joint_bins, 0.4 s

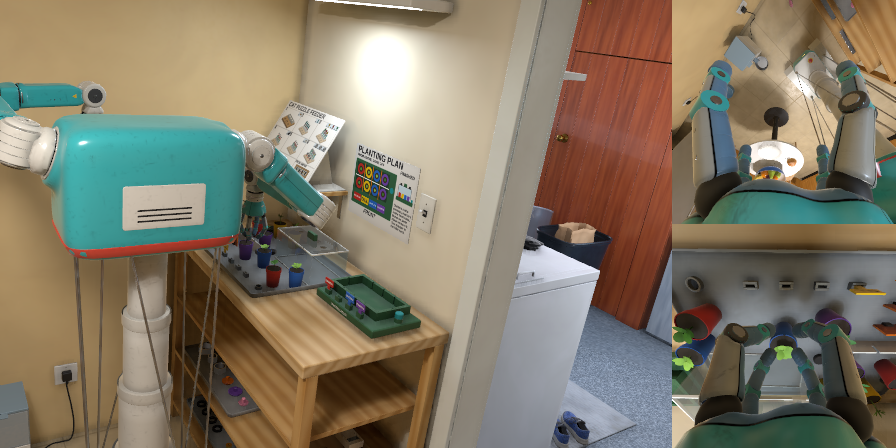R joints 1 52 -4 112 53 -101 64, 330 -451 132, 0 0 -100, 72 -70 0, 30, tips 0 -22 123, 21 0 123, 0 22 123, -22 0 123. L joints 92 34 -71 97 -83 92 -8, 415 51 365, 0 0 -100, 0 -100 0, 126, tips 0 73 123, 73 0 123, 0 -73 123, -73 0 123. Torso joints 667. Base. Camera -1435 420 872, 78 -54 -32, -53 -84 12

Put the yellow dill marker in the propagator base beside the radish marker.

192 105 96 67 115 126 123 61 128 128 128 128 128 128 128 128 128 128 128 128 128 128 128 128 128 128 128 255 128 128 128 128 128 128 128 128 128 128 128 128 128 128 128 128
